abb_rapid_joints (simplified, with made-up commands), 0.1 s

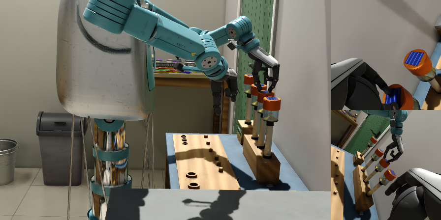R joints 42 98 -62 130 117 -22 -46, 343 -288 1063, 16 20 -97, 59 76 26, 46, tips 15 5 124, 15 88 126, 6 43 74. L joints 60 15 -60 95 33 -80 39, 519 1 1049, 2 -1 -100, -91 42 -3, 9, tips 15 -29 123, 16 -62 124, 6 -44 72. Torso joints 412. Base. Camera 134 -1652 1404, 3 97 -26, 100 -2 3
T_ROB_R: MoveAbsJ [41.7,97.9,-62.3,129.7,117.3,-21.6,-46.3], v10, fine, tool0;
T_ROB_R: g_MoveTo 45.9;
T_ROB_R: Set_thumb [15.0,4.9,124.3];
T_ROB_R: Set_index [14.5,88.2,125.5];
T_ROB_R: Set_middle [6.1,43.4,74.0];
T_ROB_L: MoveAbsJ [59.7,15.0,-59.9,95.4,33.4,-79.9,38.7], v10, fine, tool0;
T_ROB_L: g_MoveTo 9.4;
T_ROB_L: Set_thumb [14.8,-28.5,122.9];
T_ROB_L: Set_index [15.9,-62.3,124.0];
T_ROB_L: Set_middle [6.3,-43.5,72.0];
Set_torso [411.9];
Set_base [0.0,0.0,0.0];

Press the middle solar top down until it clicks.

T_ROB_R: MoveAbsJ [41.8,98.1,-62.2,129.9,117.3,-21.6,-46.2], v20, fine, tool0;
T_ROB_R: g_MoveTo 45.7;
T_ROB_R: Set_thumb [15.1,5.6,124.2];
T_ROB_R: Set_index [14.6,87.6,125.5];
T_ROB_R: Set_middle [6.1,43.1,73.8];
T_ROB_L: MoveAbsJ [60.1,15.5,-59.5,96.5,33.4,-81.0,38.8], v50, fine, tool0;
T_ROB_L: g_MoveTo 15.4;
T_ROB_L: Set_thumb [14.8,-23.5,123.9];
T_ROB_L: Set_index [14.9,-69.3,125.0];
T_ROB_L: Set_middle [6.2,-43.6,73.5];
